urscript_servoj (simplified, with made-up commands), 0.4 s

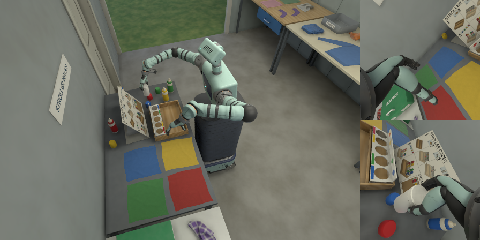R joints 57 73 -46 91 113 -67 1, 551 -303 202, 0 -1 -100, 73 68 -1, 46, tips 13 10 105, 18 69 105, 4 68 105. L joints 30 125 -9 117 128 -66 49, 414 380 397, 0 0 -100, -100 0 0, 81, tips 13 10 103, 18 -89 104, 3 -90 105. Torso joints 271. Base. Camera 497 1088 1356, -10 -63 -77, -97 24 -7
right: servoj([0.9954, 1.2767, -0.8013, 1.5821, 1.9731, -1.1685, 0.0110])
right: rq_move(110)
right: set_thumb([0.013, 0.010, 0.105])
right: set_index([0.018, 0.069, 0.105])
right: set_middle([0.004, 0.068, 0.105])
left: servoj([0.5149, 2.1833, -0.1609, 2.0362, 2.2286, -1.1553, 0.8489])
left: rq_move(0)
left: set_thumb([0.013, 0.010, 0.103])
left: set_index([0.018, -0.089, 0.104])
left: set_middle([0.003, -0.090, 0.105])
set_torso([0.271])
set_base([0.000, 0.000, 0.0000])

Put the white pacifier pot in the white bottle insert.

right: servoj([1.0514, 1.1866, -0.8294, 1.6707, 1.9575, -1.2075, 0.0429])
right: rq_move(158)
right: set_thumb([0.016, 0.038, 0.098])
right: set_index([0.018, 0.053, 0.103])
right: set_middle([0.004, 0.056, 0.103])
set_base([0.000, 0.000, 0.0001])
